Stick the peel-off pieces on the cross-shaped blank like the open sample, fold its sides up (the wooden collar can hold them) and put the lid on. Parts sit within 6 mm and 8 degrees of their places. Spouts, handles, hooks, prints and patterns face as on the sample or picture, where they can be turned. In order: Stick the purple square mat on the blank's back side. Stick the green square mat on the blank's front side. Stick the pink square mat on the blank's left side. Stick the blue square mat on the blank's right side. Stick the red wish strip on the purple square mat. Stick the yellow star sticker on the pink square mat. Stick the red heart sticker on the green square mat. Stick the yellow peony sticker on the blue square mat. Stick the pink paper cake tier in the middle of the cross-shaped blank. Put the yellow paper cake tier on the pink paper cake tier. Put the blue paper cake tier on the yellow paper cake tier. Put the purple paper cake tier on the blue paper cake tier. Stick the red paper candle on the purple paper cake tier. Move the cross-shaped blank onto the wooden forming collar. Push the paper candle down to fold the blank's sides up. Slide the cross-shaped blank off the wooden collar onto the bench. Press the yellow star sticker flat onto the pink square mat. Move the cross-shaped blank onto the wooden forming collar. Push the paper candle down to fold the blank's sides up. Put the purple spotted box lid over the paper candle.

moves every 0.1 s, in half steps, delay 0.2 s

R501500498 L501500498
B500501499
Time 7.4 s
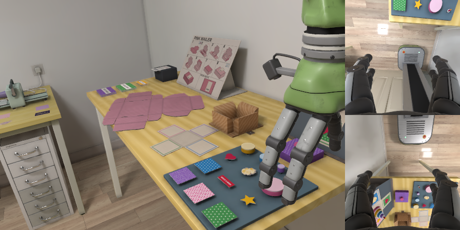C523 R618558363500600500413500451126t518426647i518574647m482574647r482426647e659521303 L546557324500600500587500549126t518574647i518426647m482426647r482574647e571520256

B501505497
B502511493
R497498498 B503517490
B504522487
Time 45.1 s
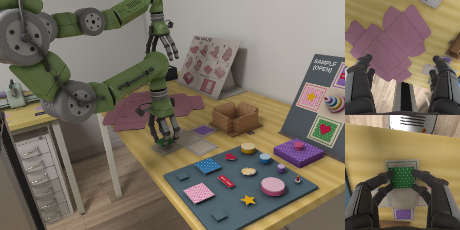C523 R485610455500600500442500582038t518474646i518528647m482529646r482470647e437548394 L485557550500600500573500431126t518574647i518426647m482426647r482574647e424511504

R498518500500502500500
R498514498
R498510498
hold
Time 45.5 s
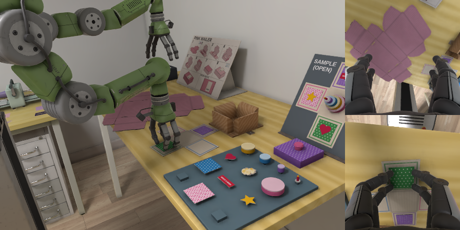C523 R485615455500600500444500583038t518474646i518528647m482529646r482470647e437548394 L485557550500600500573500431126t518574647i518426647m482426647r482574647e424511504

hold
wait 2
R498500498
R491498492
R482498487
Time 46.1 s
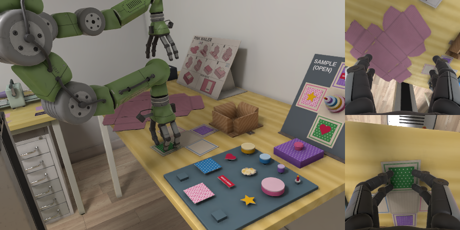C523 R485615455501600500444500583038t518474646i518528647m482529646r482470647e437548394 L484557550500600500573500431126t518574647i518426647m482426647r482574647e424511504

R478498484
R482500485
R489500490t500499501i500498500m500498500r500504499
Rt500497501i500501500m500501500r500501499
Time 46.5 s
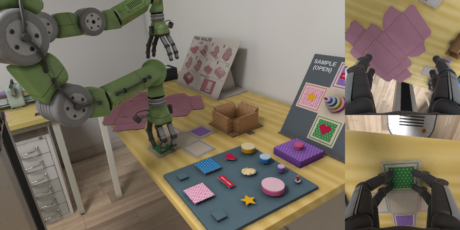C523 R481615452500600500444500583038t518474646i518528647m482529646r482470647e434549391 L485557550500600500573500431126t518574647i518426647m482426647r482574647e424511504

Rt500495501i500503500m500502500r500499499
Ri500504500m500503500
Rt500495500r500498500
Rt500497500i500503500m500502500
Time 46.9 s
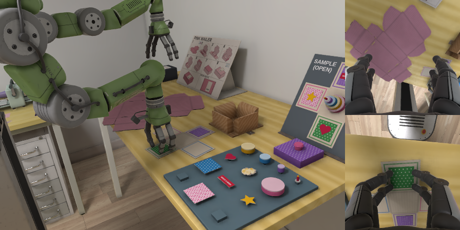C523 R481615452500600500444500583044t518470647i518530647m482530646r482469646e434549390 L485557550500600500573500431126t518574647i518426647m482426647r482574647e424511504

Rt500497500i500503500m500502500r500497500
Rt500499500m500502500r500498500
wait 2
R498482498t500498500i500502500m500502500r500498500
R499460494
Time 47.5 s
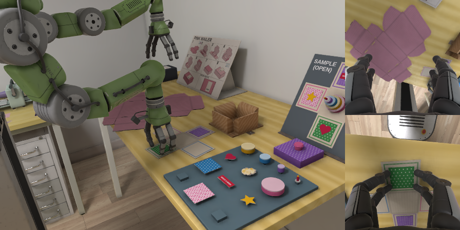C523 R481615452500600500444500583050t518467646i518533647m482533646r482467646e434549390 L485557550500600500573500431126t518574647i518426647m482426647r482574647e424511504

R508440477500502500500
R517430456500504500500
R528444430500506500500
R536468407500506500500
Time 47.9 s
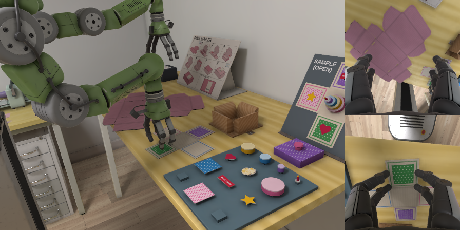C523 R482606449500600500445500583053t518465646i518535647m482534646r482465646e432547388 L485557550500600500573500431126t518574647i518426647m482426647r482574647e424511504

R540486395498506500500
R540496393498506500500
R542500394
R540502393498504500500
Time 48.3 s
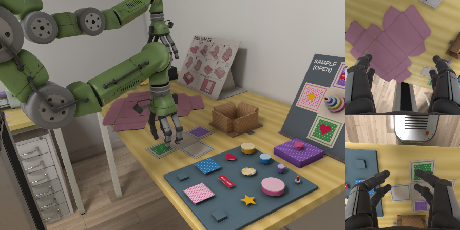C523 R489599432500600501448499585054t518465646i518535647m482535646r482465646e428545385 L484557550500600500573500431126t518574647i518426647m482426647r482574647e424511504

R542500394498506500500
R542500394498506500500
R540502395496506499500
R537504399
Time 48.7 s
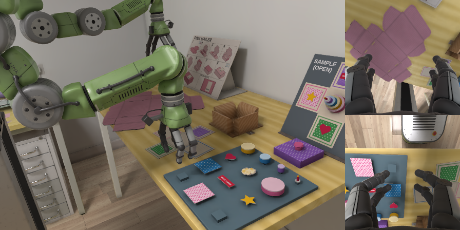C523 R499599407500600502452498588054t518465646i518535647m482535646r482465646e425544386 L485557550500600500573500431126t518574647i518426647m482426647r482574647e424511504

R533510412498504500500
R526516431498504498500
R515520462
R504522487
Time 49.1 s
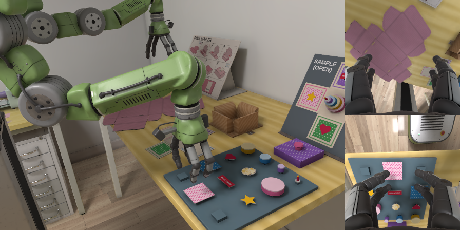C523 R506600390499600501454499589054t518465646i518535647m482535646r482465646e429544388 L485557550500600500573500431126t518574647i518426647m482426647r482574647e424511504

R500514498
R498506500
hold
hold
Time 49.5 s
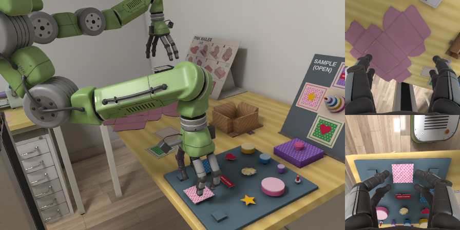C523 R508604385500600500455500589054t518465646i518535647m482535646r482465646e431545388 L485557550500600500573500431126t518574647i518426647m482426647r482574647e424511504

hold
R496510499
R496520499
R496524499
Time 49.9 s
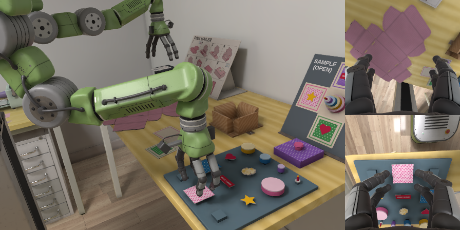C523 R508605385500600500455500589054t518465646i518535647m482535646r482465646e430546388 L485557550500600500573500431126t518574647i518426647m482426647r482574647e424511504

R498520500
R498514500
R500510500
R498506500
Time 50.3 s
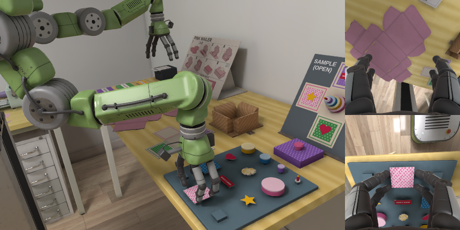C523 R508610385500600500455500589054t518465646i518535647m482535646r482465646e430546388 L485557550500600500573500431126t518574647i518426647m482426647r482574647e424511504

R498502500
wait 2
Rt500503500i500497500m500498500r500503500
Rt500505500i500495500m500495500r500505500
hold
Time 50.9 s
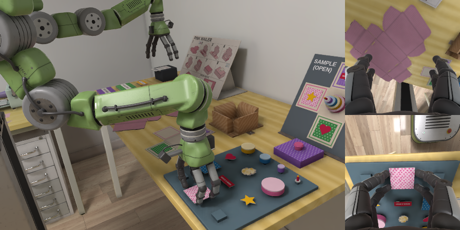C523 R508611385500600500455500589054t518465646i518535647m482535646r482465646e430547388 L485557550500600500573500431126t518574647i518426647m482426647r482574647e424511504

Rt500505500i500495500m500495500r500505500
Rt500505500i500495500m500495500r500505500
Rt500501500i500499500m500499500r500501500
Rt500502499i500495499m500495499r500505499
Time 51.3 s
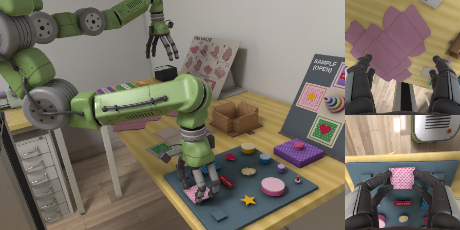C523 R508611385500600500455500589042t518471647i518529647m482529646r482470647e430547388 L485557550500600500573500431126t518574647i518426647m482426647r482574647e424511504

hold
hold
Rm500496499
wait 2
R501500496
R501500494
R501500494
R501500494
R501496494
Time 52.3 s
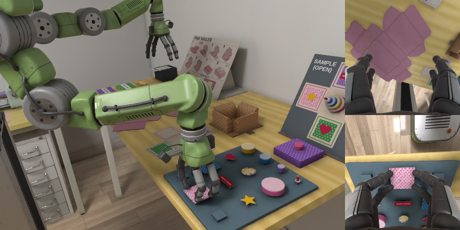C523 R508611385500600500455500589040t518473646i518529647m482529646r482470646e430547388 L485557550500600500573500431126t518574647i518426647m482426647r482574647e424511504

R501492494
R498478498
R497466506
R491454527500498500500
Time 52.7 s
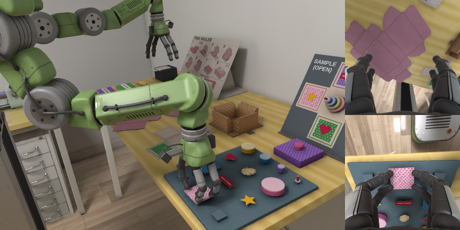C523 R508610384500600500455500589038t518473646i518528646m482529646r482470647e430547388 L485557550500600500573500431126t518574647i518426647m482426647r482574647e424511504

R487452555
R481466580500496500500
R476482595500494502500
R475494601
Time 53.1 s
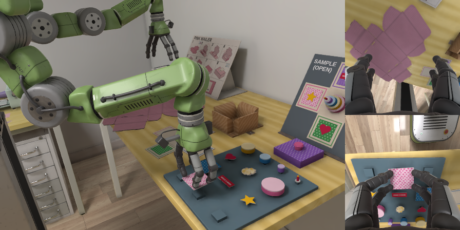C523 R506601392501600500454500589038t518473646i518527646m482529646r482470647e428545387 L485557550500600500573500431126t518574647i518426647m482426647r482574647e424511504

R477498602502496500500
R475500601502494500500
R475500603502494500500
R475500603502496500500
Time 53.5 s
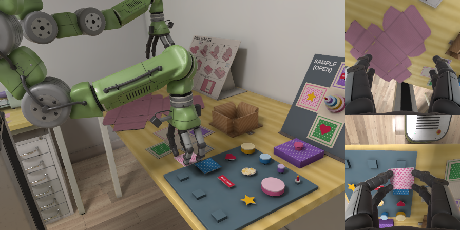C523 R502599411500600499451501587038t518473646i518527646m482529646r482470647e429545387 L485557550500600500573500431126t518574647i518426647m482426647r482574647e424511504

R475500603504496501500
R475500603504496501500
R477500604502494500500
R477498604
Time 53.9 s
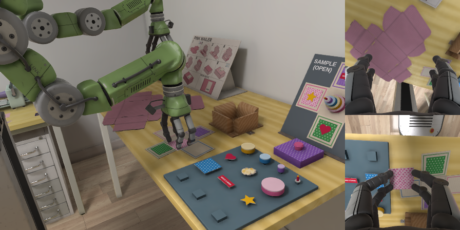C523 R496599436500600499448501585038t518473646i518527646m482529646r482470647e435546390 L485557550500600500573500431126t518574647i518426647m482426647r482574647e424511504

R477498604502496500500
R475500603502494500500
R475502601
R478508598504496501500
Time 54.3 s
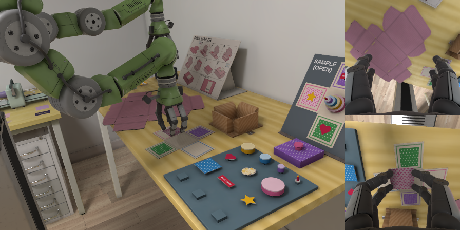C523 R492599455501600499445501584038t518473646i518527646m482529646r482470647e441546398 L485557550500600500573500431126t518574647i518426647m482426647r482574647e424511504

R479518590504496501500
R485530566502496500500
R491540543502496500500
R495536519
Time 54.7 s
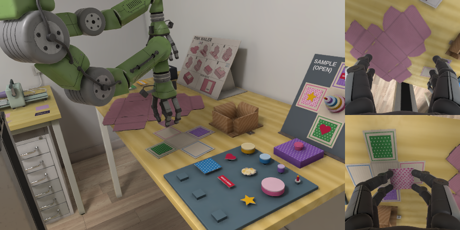C523 R487602476500600499443501582038t518473646i518527646m482529646r482470647e446544410 L485557550500600500573500431126t518574647i518426647m482426647r482574647e424511504

R499526504
R500514498
hold
hold
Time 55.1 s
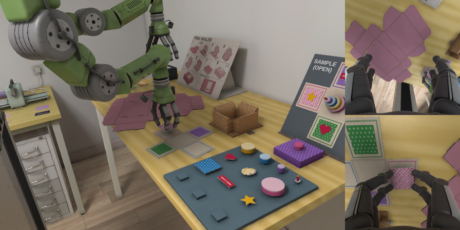C523 R485609482500600500441500581038t518473646i518527646m482529646r482470647e447544415 L485557550500600500573500431126t518574647i518426647m482426647r482574647e424511504

hold
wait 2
R501500496
hold
hold
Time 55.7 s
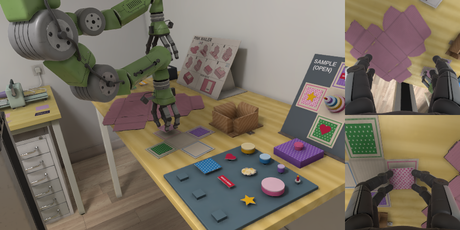C523 R485610482500600500441500581038t518473646i518527646m482529646r482470647e447544414 L485557550500600500573500431126t518574647i518426647m482426647r482574647e424511504

hold
hold
R496508497500504500500
R494518497500508500500
R496522497500508500500
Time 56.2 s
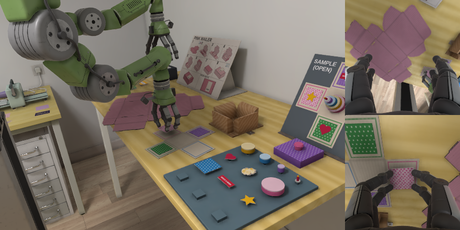C523 R486610482500600500441500581038t518473646i518527646m482529646r482470647e447544414 L485557550500600500573500431126t518574647i518426647m482426647r482574647e424511504

R498518498
R498514498
R500510498
R500502500t500499500i500499499m500497499r500504499
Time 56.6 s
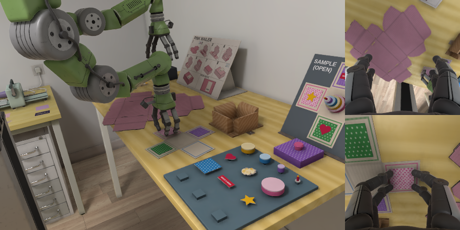C523 R485614482500600500445500583038t518473646i518527646m482529646r482470647e447545414 L485557550500600500573500431126t518574647i518426647m482426647r482574647e424511504

R498500498t500497501i500502500m500501500r500501500
Rt500494501i500506500m500504500r500497500
Rt500493501i500506501m500505501
Rt500492501r500497500
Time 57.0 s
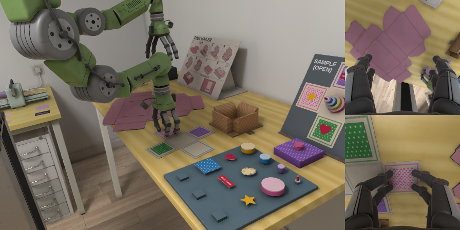C523 R485615482500600500445500583040t518472646i518529646m482529646r482469647e447545415 L484557550500600500573500431126t518574647i518426647m482426647r482574647e424511504

Rt500493501m500502500
Rt500499500m500502500
Rt500501500i500502500
Rt500502500
